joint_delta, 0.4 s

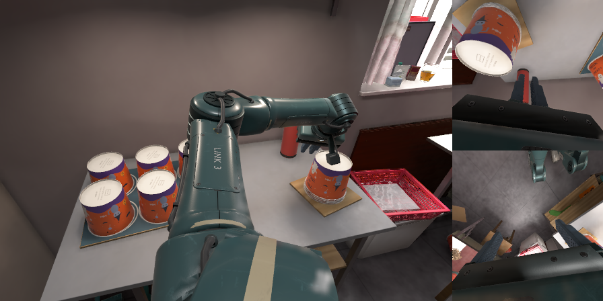R joints -7 128 28 125 -49 82 -136, 317 -269 1006, 0 0 -100, 0 100 0, 110. L joints 95 23 -102 75 -115 72 -114, 648 145 847, 50 16 -85, -15 98 10, 14. Torso joints 273. Base. Camera 7 215 1259, 79 23 -57, 28 -96 0

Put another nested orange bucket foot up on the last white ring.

R500499500500500500500500 L490457503472498485488500 B500500500
